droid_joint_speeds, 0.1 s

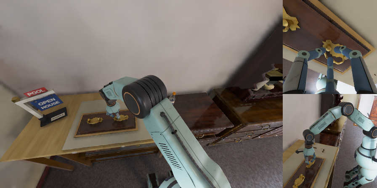R joints -37 45 78 -6 51 125, 461 359 79, -1 0 -100, 9 -100 0, 27, tips 0 -21 147, 20 10 147, -17 11 146. Torso joints 273. Base. Camera 53 202 724, 69 -7 -72, -10 -99 0

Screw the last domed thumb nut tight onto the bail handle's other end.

[0.31, -0.25, 0.23, 0.06, 0.03, -1.35, 0.82, 0.000, 0.000, 0.000, 0.000, 0.000, 0.000, 0.000, 0.000, 0.000, 0.000, 0.000, 0.000, 0.00]
